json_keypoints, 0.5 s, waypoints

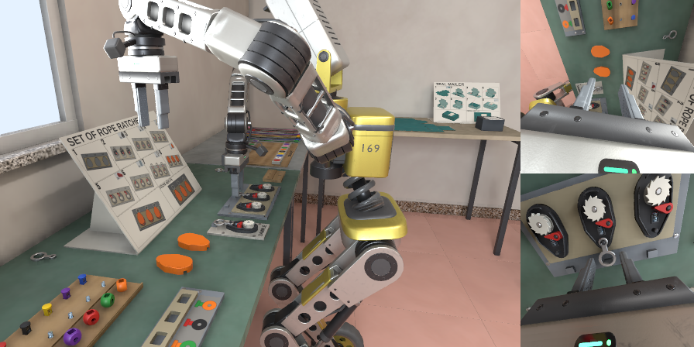R 301 -31 35, 0 0 -100, 9 100 0, 44. L 394 333 308, 0 0 -100, 91 -41 0, 43. Base. Camera 104 984 425, 12 -94 -31, -99 -12 0
{"right": {"points": [300.5, -31.1, 155.1, 297.6, -62.9, 35.1, 303.4, 0.7, 35.1]}, "left": {"points": [394.8, 333.3, 428.3, 423.1, 319.8, 308.3, 365.8, 345.9, 308.4]}, "base": [0.0, 0.0, 0.000]}

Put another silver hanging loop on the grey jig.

{"right": {"points": [321.1, -97.8, 256.6, 318.1, -129.7, 136.6, 323.8, -66.1, 136.6]}, "left": {"points": [486.8, 402.8, 329.8, 520.7, 389.3, 211.2, 458.7, 378.7, 211.3]}, "base": [-0.1, 0.0, 0.000]}
